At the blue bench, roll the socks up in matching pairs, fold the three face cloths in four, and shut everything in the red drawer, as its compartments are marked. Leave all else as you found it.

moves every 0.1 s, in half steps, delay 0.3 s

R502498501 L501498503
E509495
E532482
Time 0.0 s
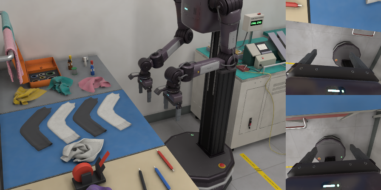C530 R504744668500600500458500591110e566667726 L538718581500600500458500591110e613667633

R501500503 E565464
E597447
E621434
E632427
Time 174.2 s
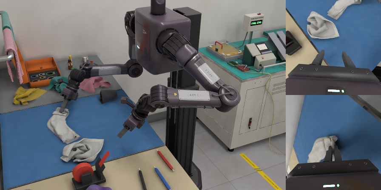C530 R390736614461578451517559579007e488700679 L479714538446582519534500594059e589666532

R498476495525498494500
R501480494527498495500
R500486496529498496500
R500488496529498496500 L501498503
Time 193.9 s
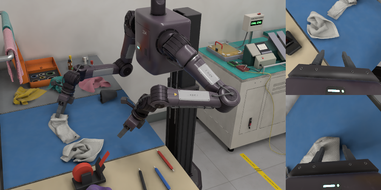C530 R390735603464588471507534594055e473699677 L479714538446582519534500594059e589666532

R499504488484500501495
R498504490479500501500e512502512
R500504491477498502495
R498506490474498503500
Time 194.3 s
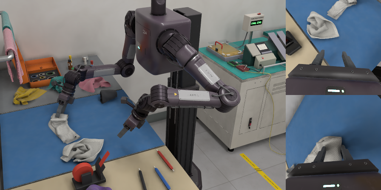C530 R390735601463585462507543590045e476699677 L479714538446582519534500594059e589666532

R498506490474500503495
R498508490475500501500
R498506490478500501495
R498508490484500501500
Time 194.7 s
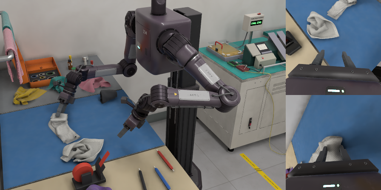C530 R390734600462577449506558582036e480700679 L480714539446582519534500594059e589666532

R496506494493500501495
hold
R498504495497500501495
hold
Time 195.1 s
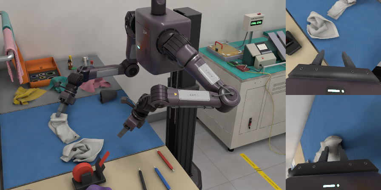C530 R390735599462571441506565575026e482700680 L479714538446582519534500594059e589666532

R500502500499500502495
hold
R499498502499500502495
hold
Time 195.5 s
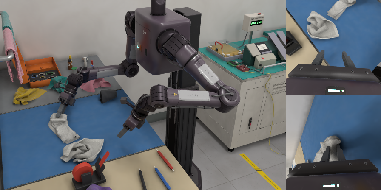C530 R389735598462571441506566575016e482700679 L479714538446582519534500594059e589666532

R501498503500500500496
hold
hold
hold
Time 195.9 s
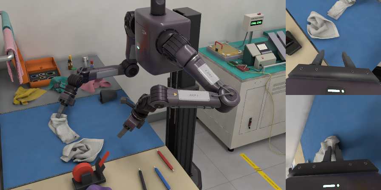C530 R389735598461571441506566575010e482700680 L479714538446582519534500594059e589666532

R499498502500500500497
hold
R501500503
hold
R502500505
R500498518500498500500
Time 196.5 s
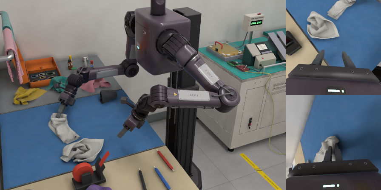C530 R389735598461571441506566575010e482700680 L479714538446582519534500594059e589666532

R500496533
R501494545502496501500
R503494550
R502494543503498499500
R502490529504496500500
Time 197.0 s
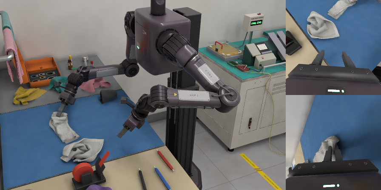C530 R389735603462571440505566575009e483700682 L479714538446582519534500594059e589666532

R500484513515496501500
R501478503527496499500
R504474495534496498500
R505474494534496498500
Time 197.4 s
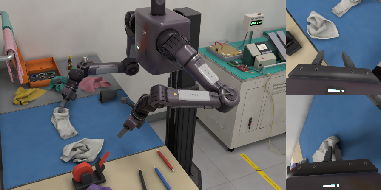C530 R390734610463572441503564577009e483700685 L479714538446582519534500594059e589666532

R504478491532494502497
R503484493531490504500
R505486494530488503500
R506486492530490503500
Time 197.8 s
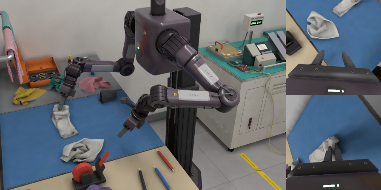C530 R390728609465585461500542591009e473698678 L479714538446582519534500594059e589666532

R505488489530490503500
R505490489530488503500e494494453
R507490490530488503500e495494464
R508490493530490503500e486490473
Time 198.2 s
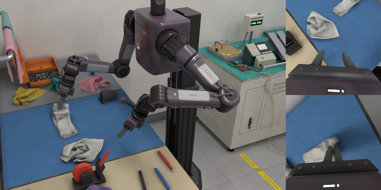C530 R391725607465591479492520598008e468697668 L479714538446582519534500594059e589666532

R506494492530490503500
R507496490530490503500
R507498490531488506500
R508498488529486509500
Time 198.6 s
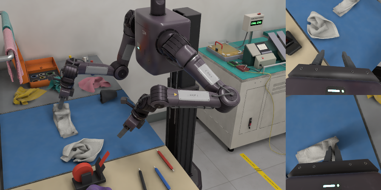C530 R392723605465593495484500599008e467696662 L479714538446582519534500594059e589666532

R507500490529486509500
R507500490529486509500
R507502490529486509500
R508502488529486509500
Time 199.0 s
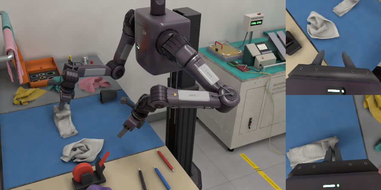C530 R393723601459590515475474593008e460692658 L479714538446582519534500594059e589666532

R509502486529486509500
R509504486528486511500
R509512485527486513500
R509520485529486514500
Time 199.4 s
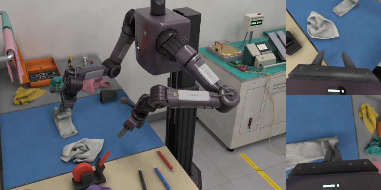C530 R395724598451582530468451581008e455689655 L479714538446582519534500594059e589666532

R509524485531484515500
R508522484526484515500
R508516484515490509500
R509510486505494503500
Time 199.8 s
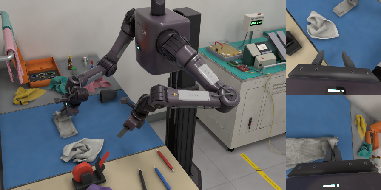C530 R397727594439568541466431564008e450684650 L479714538446582519534500594059e589666532

R510508489500496500500
R507506490498496499500
hold
hold
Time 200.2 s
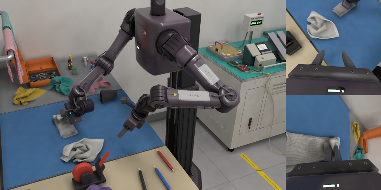C530 R398731591433560543466423554008e449681646 L479714538446582519534500594059e589666532

hold
hold
R504500495500506500500
R505500489502512501500
R503500488502512501500
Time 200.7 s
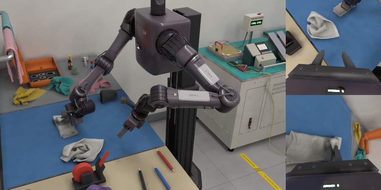C530 R398732589432560542465423554008e449680646 L479714538446582519534500594059e589666532

R504500491502512501505
R504498497
R500494504500502500511
R498494508
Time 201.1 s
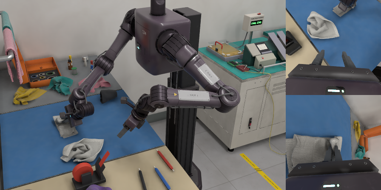C530 R399732587436560548470423556008e450677639 L479714538446582519534500594059e589666532

R499494506500500500505
R499494506
R501494503498500499500
R506492492491500496500
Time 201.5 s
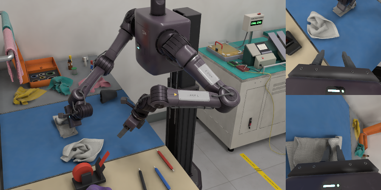C530 R399731587437559550471422556024e450677639 L479714538446582519534500594059e589666532

R513490482484500492504
R516490476480500491500
R514488476478500490508
R509482485475500488500
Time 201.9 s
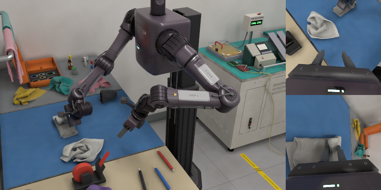C530 R400730586438563547470426560028e450678641 L479714538446582519534500594059e589666532

R506474496473498487508
R501466503470498488500
R500460504470500488508
R499460506471500486500
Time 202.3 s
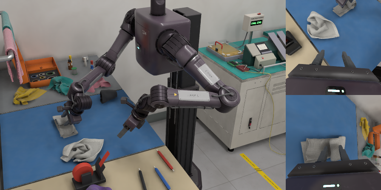C530 R402727581444575534464441572042e452682644 L479714538446582520534500594059e589666532

R498462508470498488508
R498470510470498488500
R498482510470500488504
R497492512470502488500
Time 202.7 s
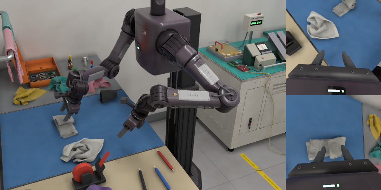C530 R402719581451585517459460582052e457687648 L479714538446582519534500594059e589666532

R494498517472502489504
R494502522471502491500
R493502525471502491504
R491502529471502491500
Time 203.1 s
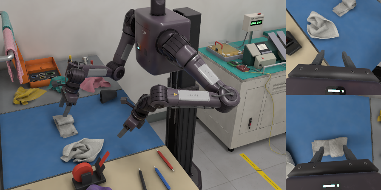C530 R401715584460592494456486589068e465693653 L479714538446582519534500594059e589666532

R492502527472502489500
R495502520483502494500
Re492498498
R501498503498500499504
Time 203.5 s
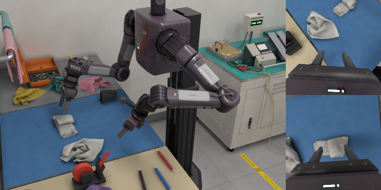C530 R399716589467591474457510590072e473696655 L479714538446582519534500594059e589666532

R498500510489500495500
R495502520479502492500
R496500518483502494500e503500504
Re484498510
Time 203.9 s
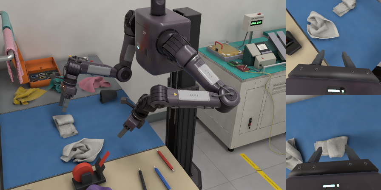C530 R398716591469590468458517589076e474696654 L479714538446582519534500594059e589667532

R498498504498500499504
R498500508488500497500
R498498513478502494500
R499498511483502494500
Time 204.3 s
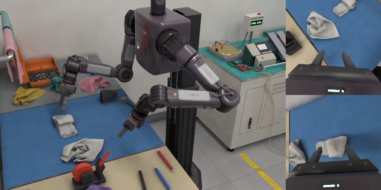C530 R398716593471587460459527587076e474696654 L479714538446582519534500594059e589666532

hold
hold
hold
R497510512487502494494
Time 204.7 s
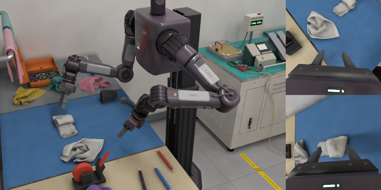C530 R397716595474583451461538584080e476696654 L479714538446582519534500594059e589666532

R492524523476506486500
R488532530473506483500e495508539
R485534531472506485500e486510558
R487532527472508485500e492508554
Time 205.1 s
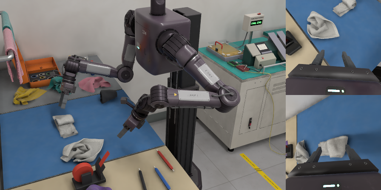C530 R396718596476581446464544582080e476697655 L479714538446582520534500594059e589666532

R492526516474508485500e496504542
R496520505490504493500e496502527
R502518496508502502500e499502517
R505516489515500505500
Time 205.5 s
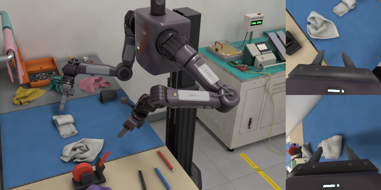C530 R394726601483570431475564572074e475698667 L479714538446582519534500594059e589666532

R507514486515500505508
R508510484514500504500
R509506482511500505500
R509504480501500503500
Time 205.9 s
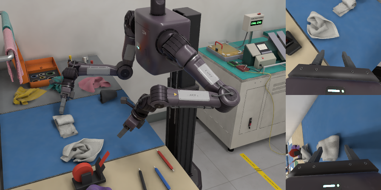C530 R394730600482574435476561576074e475699669 L479714538446582519534500594059e589666532

R510502478490500498495
R511502472483500494495
R511504468481500493500
R510508469481498493500
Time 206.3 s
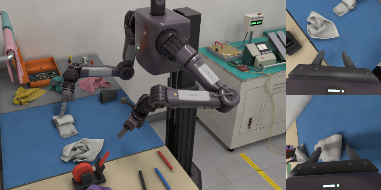C530 R395731596480577439474556579082e476699668 L479714538446582519534500594059e589666532

R508506479483498494495
R506514483486498496495
R505520485
R504524486493498497495
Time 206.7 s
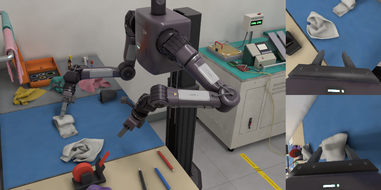C530 R396730592482570431477565572077e477699666 L479714539446582519534500594059e589666532

R503526488493498497495
R502528490493498497495
R502530490
R504528486493498497495
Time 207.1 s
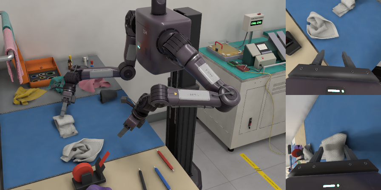C530 R396731592482569429477567571070e478699666 L480714539446582519534500594059e589666532

hold
R506524483493498497495
hold
R505520480493498497495
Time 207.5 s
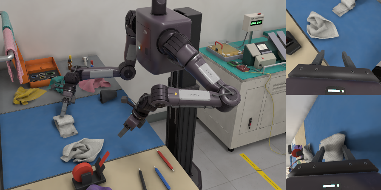C530 R396732593482568429477567570059e478699667 L480714539446582519534500594059e589666532

hold
R505516480495498497495
hold
R504514482493498497495
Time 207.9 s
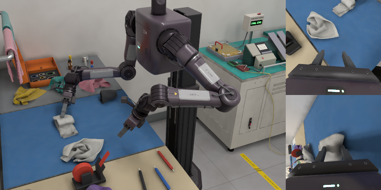C530 R396733593482568429478568570048e478699667 L480714539446582519534500594059e589666532

hold
R502510486494498499495
R502510486496498500500
R500506491496500500495
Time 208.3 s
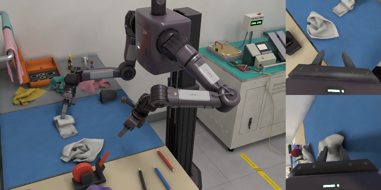C530 R397733593484568429478568570038e478699667 L480714539446582519534500594059e589666532

hold
R500504496497500501495
hold
R500500500497500501495
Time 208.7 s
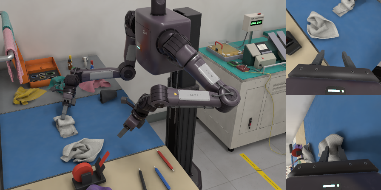C530 R397734591484567428478569569028e478699667 L479714538446582519534500594059e589666532

hold
R501500503500500500495
hold
R501498503500500500495
